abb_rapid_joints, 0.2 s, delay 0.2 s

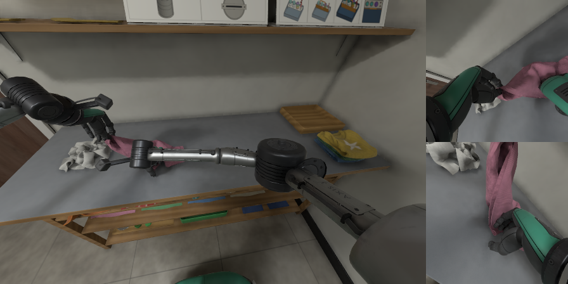R joints 78 0 -89 77 33 -73 73, 524 160 818, 2 1 -100, 98 20 2, 36, tips 15 21 125, 21 72 126, 4 72 125, -13 72 122, -28 75 109. L joints 77 66 -64 112 55 -74 51, 558 275 963, 3 1 -100, -99 -11 -3, 0, tips 16 -50 123, 25 -60 126, 3 -50 123, -12 -51 122, -28 -52 109. Torso joints 226. Base. Head -9 34. Camera 151 -13 1283, 73 -12 -68, -15 -99 2
T_ROB_R: MoveAbsJ [77.5,-0.3,-88.9,77.3,32.8,-73.0,73.5], vmax, fine, tool0;
T_ROB_R: g_MoveTo 35.6;
T_ROB_R: Set_thumb [14.9,21.4,124.7];
T_ROB_R: Set_index [20.8,71.7,125.6];
T_ROB_R: Set_middle [4.0,72.3,125.1];
T_ROB_R: Set_ring [-12.6,72.4,121.6];
T_ROB_R: Set_little [-27.6,74.8,109.1];
T_ROB_L: MoveAbsJ [77.4,66.0,-63.9,111.6,54.8,-74.2,51.1], vmax, fine, tool0;
T_ROB_L: g_MoveTo 0.0;
T_ROB_L: Set_thumb [16.4,-49.5,122.6];
T_ROB_L: Set_index [25.1,-59.6,125.6];
T_ROB_L: Set_middle [3.4,-50.0,123.4];
T_ROB_L: Set_ring [-12.3,-51.0,121.8];
T_ROB_L: Set_little [-27.9,-52.2,109.3];
Set_torso [226.4];
Set_base [0.0,0.0,0.0];
Set_head [-8.6,34.4];

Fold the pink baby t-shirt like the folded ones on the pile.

T_ROB_R: MoveAbsJ [77.1,-0.4,-89.1,76.9,32.5,-72.6,73.5], vmax, fine, tool0;
T_ROB_R: g_MoveTo 35.5;
T_ROB_R: Set_thumb [15.0,21.3,124.7];
T_ROB_R: Set_middle [4.1,72.3,125.0];
T_ROB_R: Set_ring [-12.5,72.5,121.5];
T_ROB_R: Set_little [-27.6,75.0,109.1];
T_ROB_L: MoveAbsJ [77.4,66.0,-63.9,111.5,54.8,-74.1,51.1], vmax, fine, tool0;
T_ROB_L: Set_thumb [19.9,-78.5,105.3];
T_ROB_L: Set_index [20.2,-39.2,116.9];
T_ROB_L: Set_middle [4.9,-44.7,120.2];
T_ROB_L: Set_ring [-12.3,-51.3,122.0];
T_ROB_L: Set_little [-27.8,-52.1,109.3];
Set_head [-8.8,34.4];
